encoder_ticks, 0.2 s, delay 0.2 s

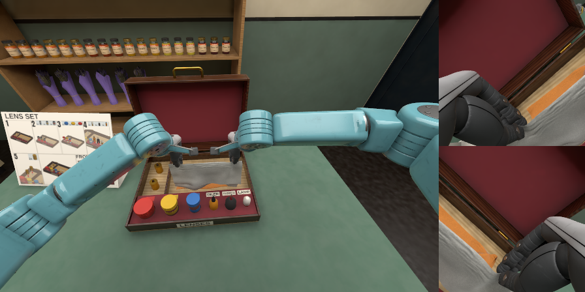R joints 92 31 -95 111 -131 79 -95, 504 -88 194, 0 1 -100, 100 0 0, 0, tips 14 41 122, 22 50 125, 8 52 127. L joints 58 24 -55 111 28 -100 59, 505 94 193, 0 -1 -100, -100 0 0, 0, tips 13 -43 123, 22 -51 126, 4 -55 123. Torso joints 371. Base. Head -5 42. Camera 131 -7 595, 74 -6 -67, -9 -100 0
3098,2402,962,3306,554,2948,969,0,14,41,122,22,50,125,8,52,127,2713,2320,1426,3306,2369,915,2716,0,13,-43,123,22,-51,126,4,-55,123,371,0,0,2048,1992,2526

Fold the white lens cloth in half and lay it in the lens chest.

3086,2402,955,3303,539,2940,974,0,18,65,111,19,31,116,5,39,120,2699,2322,1419,3305,2356,929,2719,0,18,-69,110,18,-29,115,5,-51,121,371,0,0,2048,1993,2526
